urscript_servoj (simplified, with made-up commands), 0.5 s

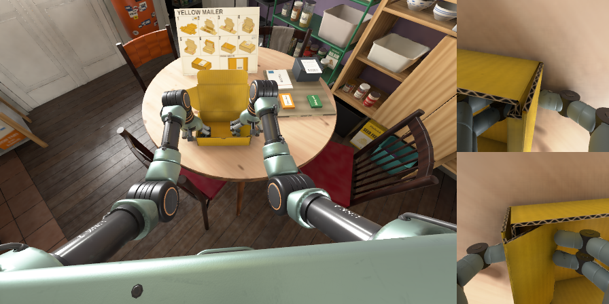R joints 34 -12 73 0 -103 -81, 596 -110 789, 6 17 -98, 5 98 17, 40, tips 0 -30 129, 12 28 130, -12 27 130. L joints 35 -13 65 0 -96 -83, 607 80 761, 7 -19 -98, 2 98 -19, 6, tips 0 13 129, 12 -11 129, -12 -11 129. Torso joints 647. Base. Camera 123 -6 1395, 54 -4 -84, -8 -100 0
right: servoj([0.5925, -0.2029, 1.2827, -0.0051, -1.8000, -1.4082])
right: rq_move(174)
right: set_thumb([0.000, -0.030, 0.129])
right: set_index([0.012, 0.028, 0.130])
right: set_middle([-0.012, 0.027, 0.130])
left: servoj([0.6176, -0.2347, 1.1385, -0.0073, -1.6680, -1.4559])
left: rq_move(242)
left: set_thumb([0.000, 0.013, 0.129])
left: set_index([0.012, -0.011, 0.129])
left: set_middle([-0.012, -0.011, 0.129])
set_torso([0.647])
set_base([0.000, 0.000, 0.0000])

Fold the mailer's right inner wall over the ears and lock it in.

right: servoj([0.5713, -0.2019, 1.2881, -0.0097, -1.7628, -1.4085])
right: rq_move(197)
right: set_thumb([0.000, -0.023, 0.128])
right: set_index([0.012, 0.023, 0.129])
right: set_middle([-0.012, 0.022, 0.129])
left: servoj([0.6165, -0.2289, 1.1289, -0.0029, -1.6594, -1.4559])
left: rq_move(247)
left: set_thumb([0.000, 0.012, 0.129])
left: set_index([0.012, -0.011, 0.130])
left: set_middle([-0.012, -0.008, 0.128])
set_base([0.000, 0.000, -0.0003])
